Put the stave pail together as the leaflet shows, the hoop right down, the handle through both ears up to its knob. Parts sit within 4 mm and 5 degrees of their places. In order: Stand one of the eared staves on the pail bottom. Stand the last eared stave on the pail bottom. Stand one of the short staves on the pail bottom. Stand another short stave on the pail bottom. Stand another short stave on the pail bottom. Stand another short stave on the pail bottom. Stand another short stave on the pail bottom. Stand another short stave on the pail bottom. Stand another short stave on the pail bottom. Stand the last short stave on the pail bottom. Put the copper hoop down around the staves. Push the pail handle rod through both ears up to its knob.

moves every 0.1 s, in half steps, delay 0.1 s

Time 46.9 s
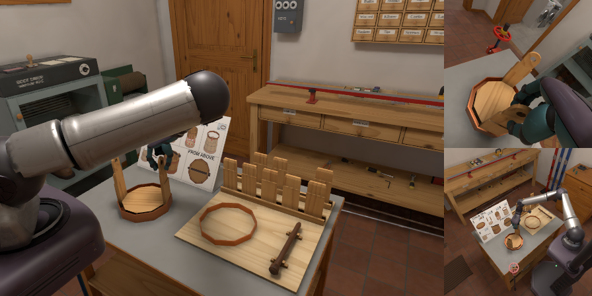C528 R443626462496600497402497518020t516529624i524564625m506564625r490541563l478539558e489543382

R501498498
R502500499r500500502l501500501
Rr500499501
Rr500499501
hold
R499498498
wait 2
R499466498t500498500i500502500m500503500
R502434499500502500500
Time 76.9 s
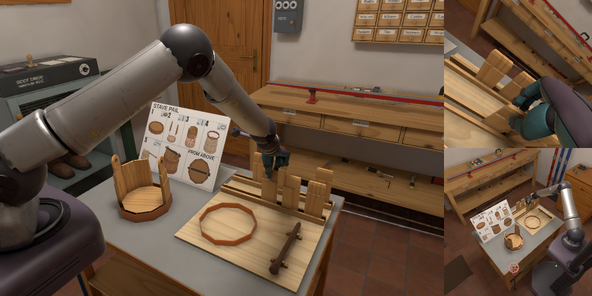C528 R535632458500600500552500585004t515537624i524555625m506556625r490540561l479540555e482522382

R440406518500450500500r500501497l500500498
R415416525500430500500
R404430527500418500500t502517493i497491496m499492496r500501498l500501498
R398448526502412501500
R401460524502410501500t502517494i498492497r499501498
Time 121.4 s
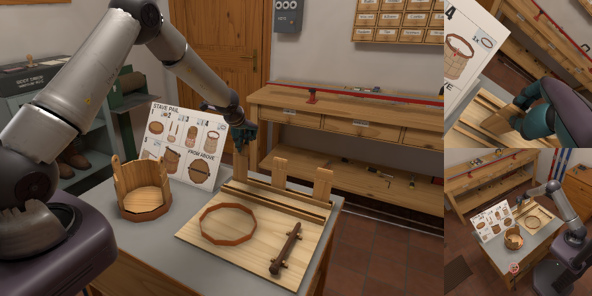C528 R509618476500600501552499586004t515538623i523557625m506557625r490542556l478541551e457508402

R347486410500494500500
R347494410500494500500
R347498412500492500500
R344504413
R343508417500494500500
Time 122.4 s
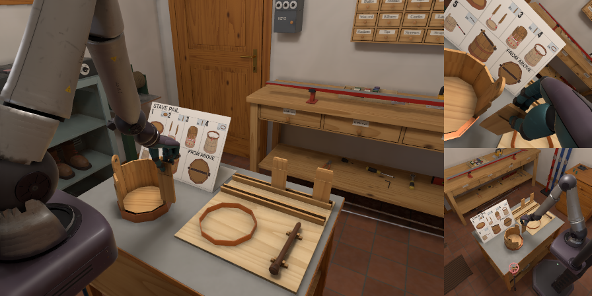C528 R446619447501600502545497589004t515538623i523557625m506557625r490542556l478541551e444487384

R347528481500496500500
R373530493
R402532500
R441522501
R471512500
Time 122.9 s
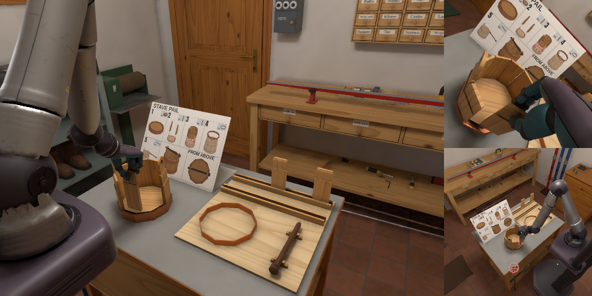C528 R420624445501600502543497590004t515538623i523557625m506557625r490542556l478541551e432491394

hold
hold
Ri499490496r500501500
hold
R501500498
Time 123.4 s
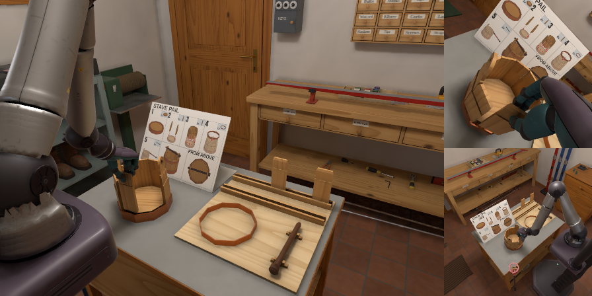C528 R417625445501600502543497590004t515538623i524556625m506557625r490542556l478541551e431492397

R498502499504500499500
R496506501509500498500
R492508500513500498500
R492510500513498498500
R492510500511498499500
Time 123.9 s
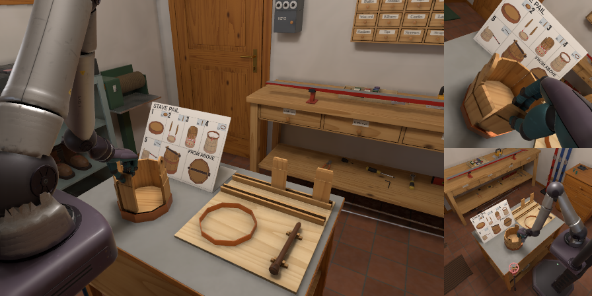C528 R416627446502600507543493590004t515538623i524556625m506557625r490543556l478541551e431494399

R492510498
R491508495502500501500
R487504494498500501500
R487500494495500503500
R490500493495500503500
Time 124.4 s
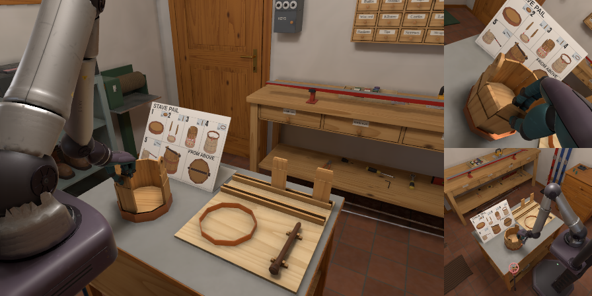C528 R414628446502600509542491590004t515538623i524556625m506557625r490543556l478541551e431497402

R493498494493500504500
R496500493
R497504495495500503500e508502500
R499508496
R502512499
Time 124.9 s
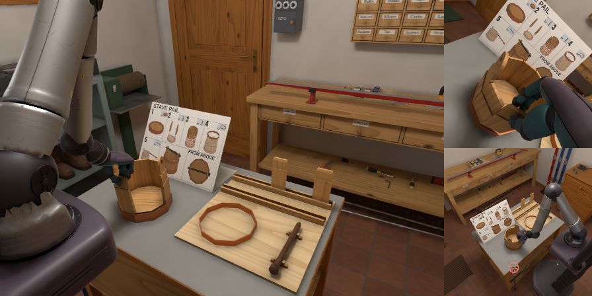C528 R413629445500600505542495591004t515538624i524556625m506557625r490543556l478541551e431496401

R504512499
R504514501
R504514501502500501500i497490496
R502514501502500499500
R502514501
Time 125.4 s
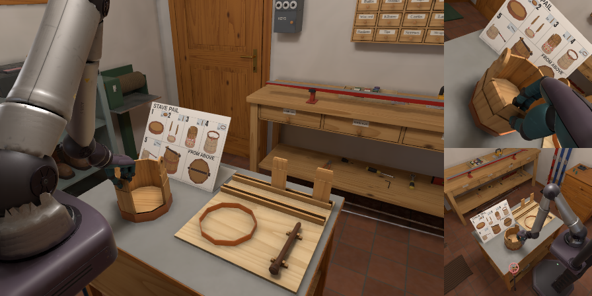C528 R413632446500600505542495590004t515538624i523556625m506557625r490543556l478541551e432499404

R502514501
R502512501
R502514499
R501512498
R501510498
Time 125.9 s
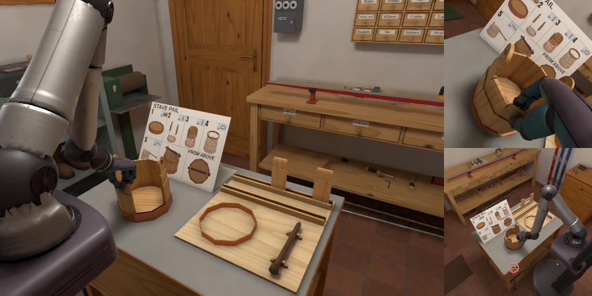C528 R414635446501600505542495590004t515538623i523556625m506557625r490543556l478541551e432502407

R501504498
R501498496
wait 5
R501498498t502515494i499491496m500494497
R501496498t501506498i500496499m500497499
Rt500499500i500501500m500501500
R501494498t500497500i499503500m500503500
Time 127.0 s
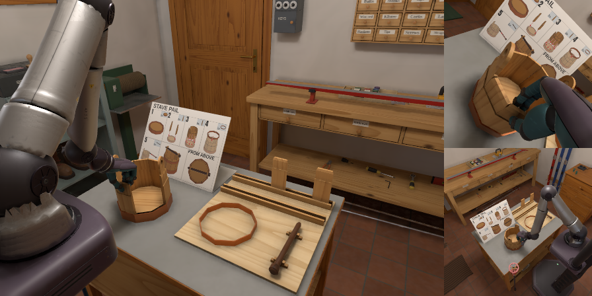C528 R414635446501600506542495590005t515537624i523557625m506557625r490543556l478541551e433502407

Rt500496500i500505500m500505500
Ri500504500
Rt500497500i500503500r500499502l500499502
Rt500497500i500502500m500501500r500499504l500499504
Ri501501500m500501500r500499503l500499503
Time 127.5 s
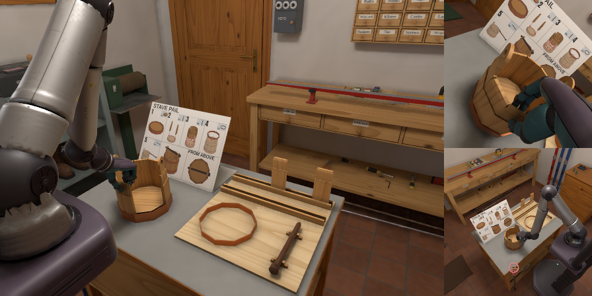C528 R414635446501600506542495590015t515532624i523562625m506562625r490542557l478541552e433502407

Ri501501500r500499506l501499505
R501492498t500497500i501503500m500503500r500499505
R501468498r500499505l501499504
R505440497r500500502
R533416495r500500501
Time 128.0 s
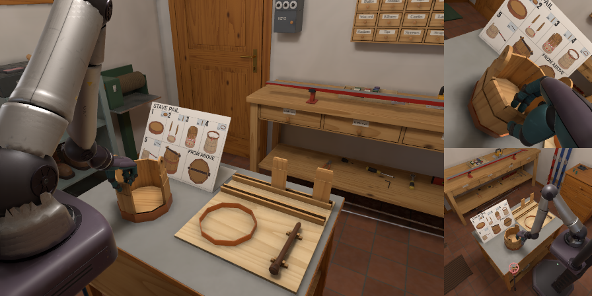C528 R414632446501600506542495590022t514528624i524566625m506565625r490540565l479539559e432501406

R569406494
R609412498
R639424502500502500500
R658440510
R667454515498504499500
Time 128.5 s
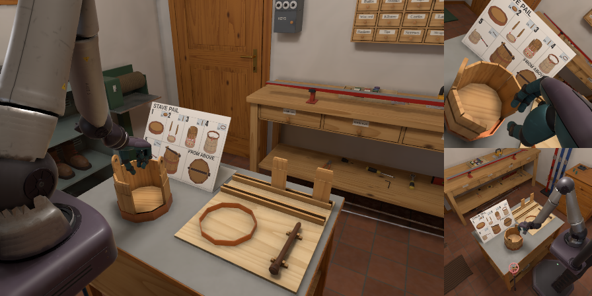C528 R431616446501600506543495590023t514528624i524566625m506566625r490540566l479539560e435486387

R673466521498504501500
R674476525498506501500
R675486530498506499500
R676494534498506499500
R674498540498506499500
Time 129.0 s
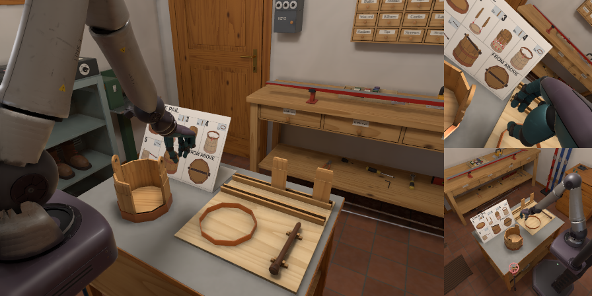C528 R465611451500600504546496589023t514528624i524566625m506566625r490540566l479539560e445484378

R673504542498506499500
R671506543498506499500
R670510547498506499500
R669512549498506499500
R668516551498506499500e552576557
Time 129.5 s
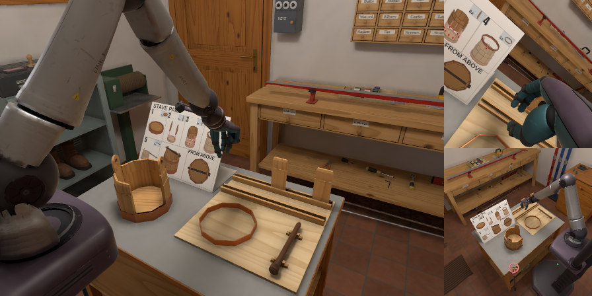C528 R499612460500600502549498587023t514528624i524566625m506566625r490540566l479539560e457493383

R666518552498506499500
R663520554
R659526556500504500500
R651532552500504500500
R625542544
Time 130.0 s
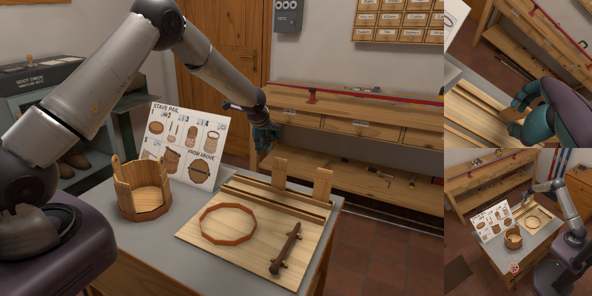C528 R532616471499600500552500586023t514528624i524566625m506566625r490540566l479539560e468510394

R595548533501502498500
R555538519
hold
hold
hold
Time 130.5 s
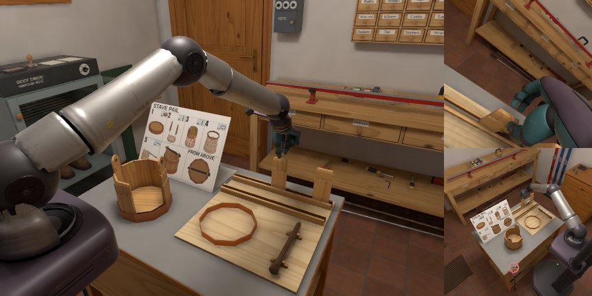C528 R547624476499600500553500585023t514528624i524566625m506566625r490540566l479539560e477529400

R500500500
hold
hold
R498520499m500501500
R498540499t501503500i499498500m500498500l500500499
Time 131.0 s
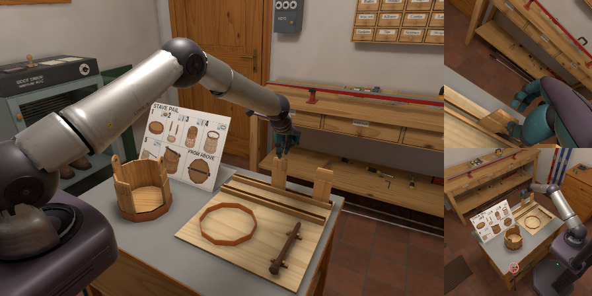C528 R547624476500600500553500585023t514528624i524566625m506566625r490540566l479539560e477530400

R498552501t501503500i500496500m500496500l500501500
R498550501
R498536499t500502501i500496500m500496500
R499522498t500502501i500496500m500496500
R499510498t500503500i500496500m500496500l500499500
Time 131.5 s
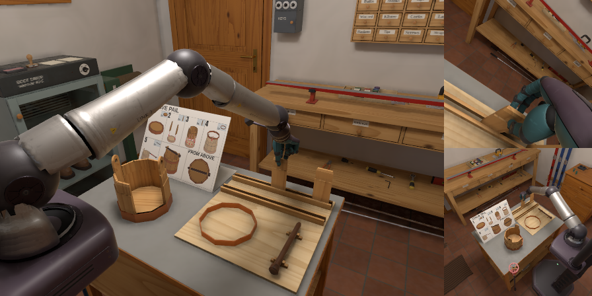C528 R547633477500600500553500585015t515531624i524561625m506561625r490540566l479540560e479535401

Rt500505500i500496500m500496500
Rt500505500i500497500
Rt500502500i500499500m501500500
Rt500507497i499497498m500497498r500500499l501500499
Rt501515494i498493497m500493496r500500497l501500497
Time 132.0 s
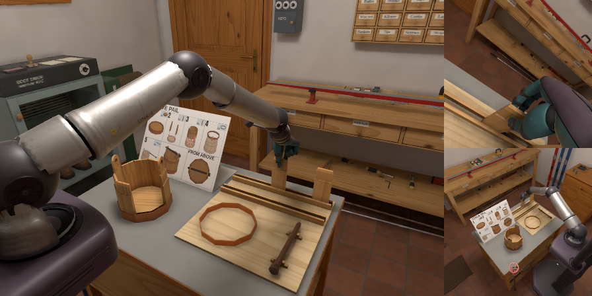C528 R547634477500600500553500585007t515535625i524557625m506558625r490540566l478539560e479536401

R499494498t502519492i498491496m499491495
R499472498m499491496r500500497l501500497
R492446498r500500497l501501497
R461432492500498500500i499491497
R421432485500494500500r500500497l500500498
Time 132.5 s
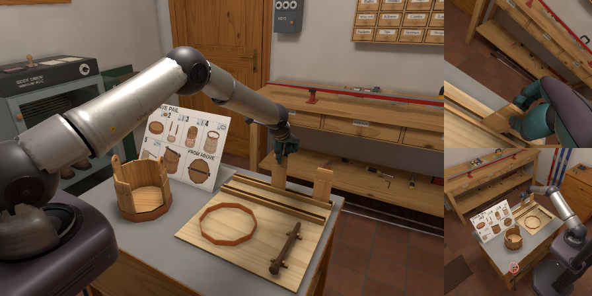C528 R547630477500600500553500585004t515538623i523556624m506556624r490540561l479539555e478534400

R380442474500488500500l500500498
R355450467500480500500r500501497
R341458458500474500500
R337466451500470500500l500501499
R335472446500468500500
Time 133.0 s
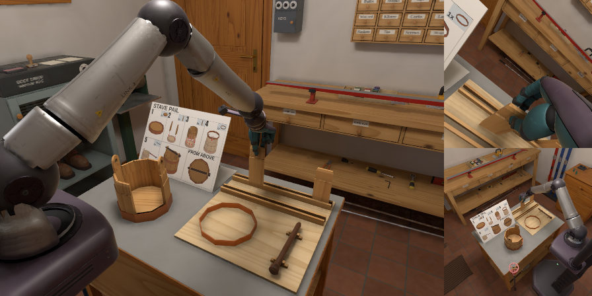C528 R523619472500600501543499590004t515538623i524556625m506556624r490541557l479540552e471513394

R336476442500464500500r499501499l500501499
R334482440500462500500
R336486436500462500500
R336490434502462501500t502517494r500502499l500501499
R338494434502460501500
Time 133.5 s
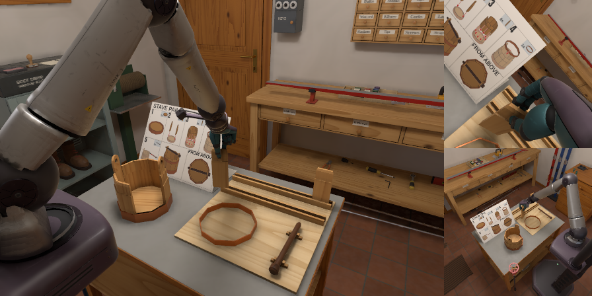C528 R490615461501600501521499598004t515538623i524556625m506556624r490542556l478541551e469498379

R337498438501462502500
R336500442501462502500
R333506450499466502500
R334514456500468500500
R339526466500472500500e503516530
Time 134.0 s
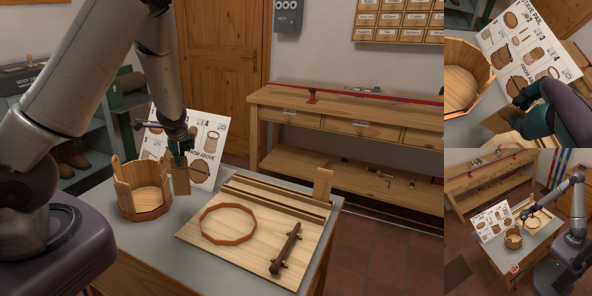C528 R457616450500600502496498600004t515537624i524556625m506556624r490543556l478542551e470494369

R351540474502476501500e512534550
R379550480501482502500e520548558
R411550484499488502500e520550558
R445536490e515538540
Re508522523
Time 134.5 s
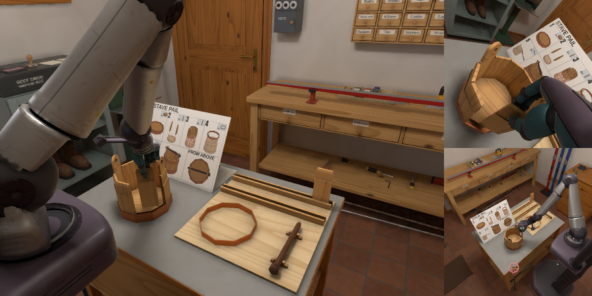C528 R432624447499600502482498598004t515537624i524556625m506556624r490543556l478542551e471500378

R489508495
hold
hold
hold
R501500498502500501500
R497504495504498501500
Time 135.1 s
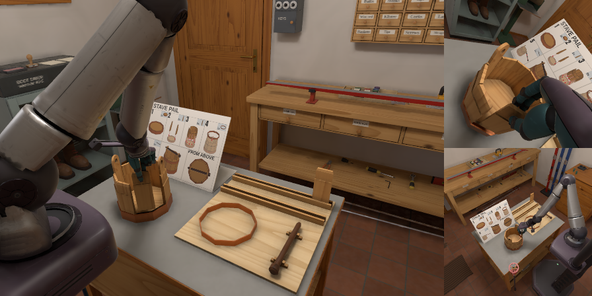C528 R430626446499600502481498598004t515537624i524556625m506556624r490543556l478542551e472503381

R496508493508498502500
R494508492511498503500
R492508493
R493508494508500502500
R493508494
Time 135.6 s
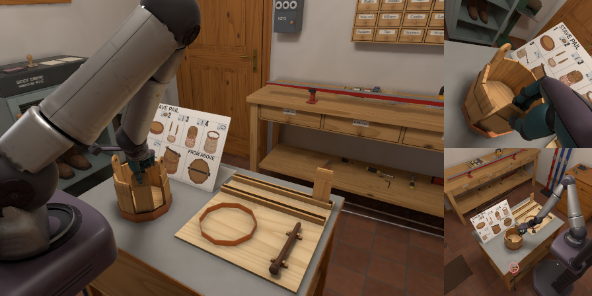C528 R429627446498600507480493598004t515537624i524556625m506556624r490543556l478542551e478508379

R492506491500500500500
R491504489498500499500
R493500488494500498500
R495500488494500498500
R497498489492500498500
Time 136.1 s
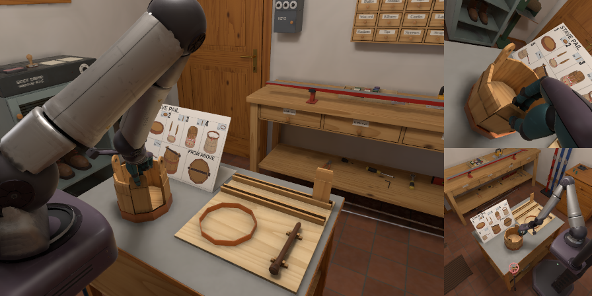C528 R427629444498600507480493598004t515537624i524556625m506556624r490543556l478542551e479510380

R498502491492500498500
R499506496t502517493i498490496
R501510498
R500512500
R499514502
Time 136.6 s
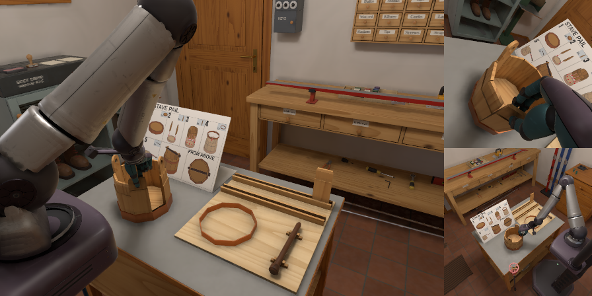C528 R427630443499600503480497598004t515537624i524556625m506556624r490543556l478542551e476507382

R499514502502500501500
R499514502
R501514502
R501514502502500501500
R500514500
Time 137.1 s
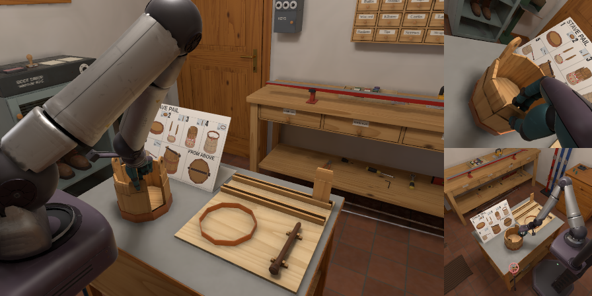C528 R427633444498600503480497598004t515537624i524556625m506556624r490543556l478542551e478511384

R500514500
R500514500
R500510500
R499506498
hold
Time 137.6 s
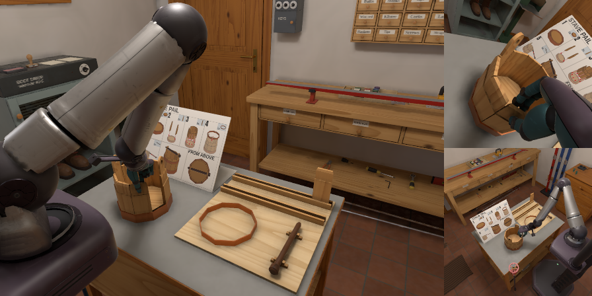C528 R427636445498600504480496598004t515537623i524556625m506556624r490543556l478542551e480515385

R499498498
R501498498
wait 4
Rt501510497i498495498m500495498
R499496498t500501500i500499500m500499500
Rt500498500i500502500m500502500
R499494498t500497500i501504500m500504500
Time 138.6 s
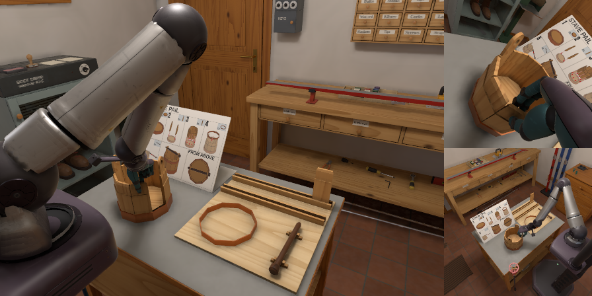C528 R427635445498600504480496598005t515536624i524556625m506556625r490543556l478542551e480515385

Rt500496500i500504500m500504500
Rt500497500i500503500m500503500
Rt500498500i500503500m500503500r500498503l500498504
Rt500498500r500496505l500499503
Ri500502500r500499505l501498505
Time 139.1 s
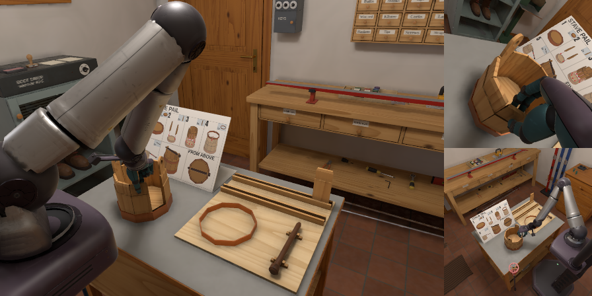C528 R427635445498600504480496598015t515532624i524561625m506562625r490543557l478541551e479514385

Rm500501501r500500503l501499503
R501494496t500497501i499503501m500503501r500500502
R501470496m500503500r500500502l500500502
R506442495r500500502
R535424496500502500500t500499500i500501500r500500502l500500502
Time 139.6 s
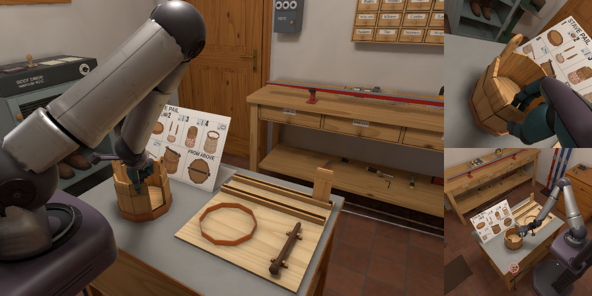C528 R427634445498600504480496598022t515528625i523565626m506565625r490541562l478539557e479513384

R573422493501504498500r500500502
R614430490501510498500r500500502l501500502
R643440491501514496500
R661450492500518494500
R669458495500522492500
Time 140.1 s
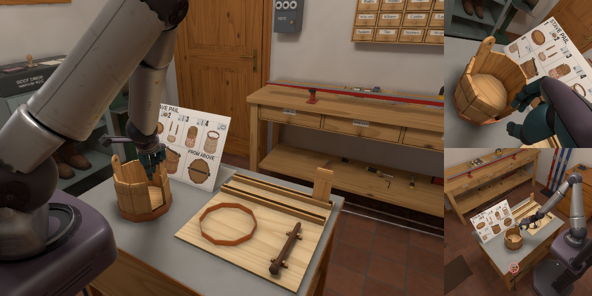C528 R442620444500600504484496599024t515527625i523566626m506566625r490541566l479539560e474498369

R672466498498524491500
R673472500499526489500
R676480505499528489500r500499500
R675484509499530489500
R674488513497530489500
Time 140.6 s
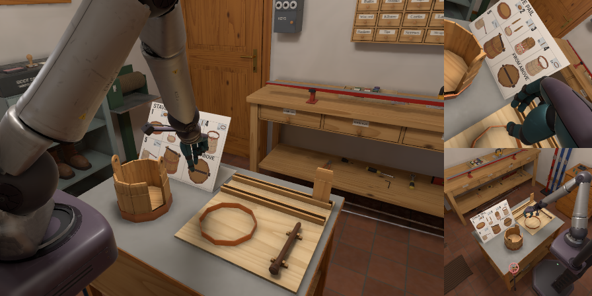C528 R476614443506600503500497600024t515527625i523566626m506566625r490541566l479539560e473494359

R673492515497532489500
R674498519498532487500
R673500521498532487500
R672504525495532488500
R672506527495532488500e500544590
